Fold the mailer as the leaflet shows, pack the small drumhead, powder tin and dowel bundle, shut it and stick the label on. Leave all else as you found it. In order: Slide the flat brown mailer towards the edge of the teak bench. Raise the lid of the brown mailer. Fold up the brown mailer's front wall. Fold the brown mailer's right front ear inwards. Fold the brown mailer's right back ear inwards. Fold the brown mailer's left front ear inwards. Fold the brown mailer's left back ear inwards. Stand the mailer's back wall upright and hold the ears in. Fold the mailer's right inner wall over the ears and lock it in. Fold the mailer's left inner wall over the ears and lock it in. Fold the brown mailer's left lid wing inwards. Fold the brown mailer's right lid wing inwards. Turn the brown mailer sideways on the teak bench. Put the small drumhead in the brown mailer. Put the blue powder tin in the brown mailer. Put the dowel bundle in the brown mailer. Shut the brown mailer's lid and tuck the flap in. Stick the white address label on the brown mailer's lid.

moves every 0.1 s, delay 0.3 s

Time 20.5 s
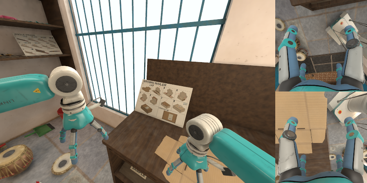C525 R549606303500600499400500491126t500427623i572500623m500572623r428500623e581552238 L454573311500600500600500510126t500573623i573500623m500427623r427500623e399521264 E495525

B500503416
B501500421
L500499500 B502498424
B501496425
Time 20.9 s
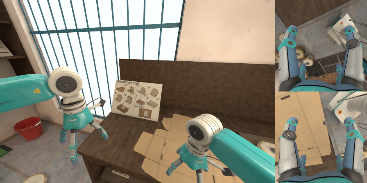C525 R549606302500600499400500491126t500427623i572500623m500572623r428500623e580552241 L454573311500600500600500510126t500573623i573500623m500427623r427500623e398521261 E495525

B501495429
B501492435
B501490440
B500488445
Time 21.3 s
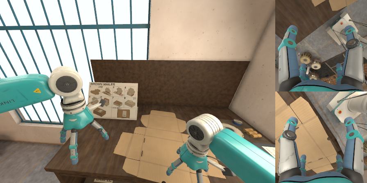C525 R549606302500600499400500491126t500427623i572500623m500572623r428500623e580552240 L454573311500600500600500510126t500573623i573500623m500427623r427500623e398521261 E495525

L500499500 B499487451
B499485457
B499483462
R500499501 B499482469
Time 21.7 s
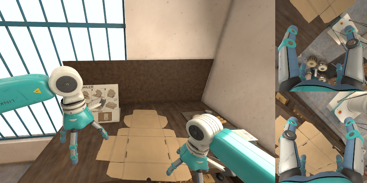C525 R549606303500600500400500491126t500427623i572500623m500572623r428500623e581552238 L454573311500600500600500510126t500573623i573500623m500427623r427500623e399521264 E495525

B499481474
B500480478
B500479484
hold
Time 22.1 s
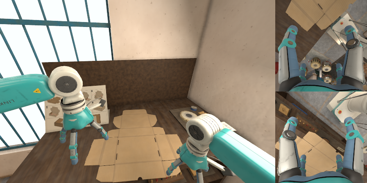C525 R549606303500600499400500491126t500427623i572500623m500572623r428500623e581552238 L454573311500600500600500510126t500573623i573500623m500427623r427500623e400521264 E495525

L499498498
hold
hold
hold
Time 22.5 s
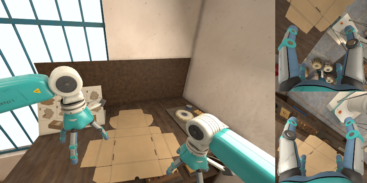C525 R549606303500600499400500491126t500427623i572500623m500572623r428500623e581552238 L454573311500600500600500510126t500573623i573500623m500427623r427500623e399521264 E495525

hold
hold
L500499499
hold
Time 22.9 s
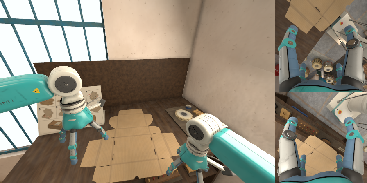C525 R549606303500600499400500491126t500427623i572500623m500572623r428500623e581552238 L454573311500600500600500510126t500573623i573500623m500427623r427500623e399521264 E495525

hold
R504490524511496497500t500506500i494500500m500494500r506500500 L498487520502492495500t500494500i494500500m500506500r506500500 B500500500
R508482548521492493500t500512500i488500500m500488500r512500500 L495475541504485490500t500488500i488500500m500512500r512500500
R512478557525491492500t500511500i489500500m500489500r511500500 L495468548506483487500t500489500i489500500m500511500r512500500
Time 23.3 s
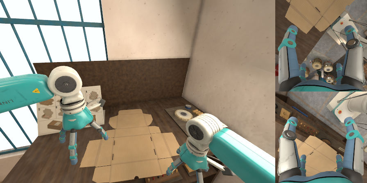C525 R549606303500600500400500491126t500427623i572500623m500572623r428500623e581552238 L454573311500600500600500510126t500573623i573500623m500427623r427500623e399521264 E495525

R508478559525490492500t500509499i490500499m500490499r510500499 L491468547506482487500t500491500i489500500m500511500r511500500
R506475559526489491500t500506500i490500500m500490500r510500500 L489465546506482488500t500494500i489500500m500511500r511500500
R504470555526488490500t500505500i489500500m500489500r511500500e507492518 L490463542507483488500t500495500i489500500m500511500r511500500
R503464549525487490500t500505500i488500500m500488500r512500500e507492517 L492460538507484487500t500495500i489500500m500511500r511500500
